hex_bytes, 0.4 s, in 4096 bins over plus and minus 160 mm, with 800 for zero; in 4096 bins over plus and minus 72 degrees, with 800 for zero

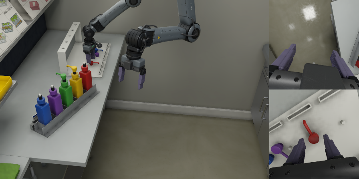R -288 1128 1858, 0 100 0, -38 0 -93, 48. L -9 823 1160, -10 99 -14, -83 0 56, 94. Base. Camera 1183, 1 60 80, 100 -1 0

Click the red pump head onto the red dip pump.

8018019078008008007C6800800800800800800000800800800
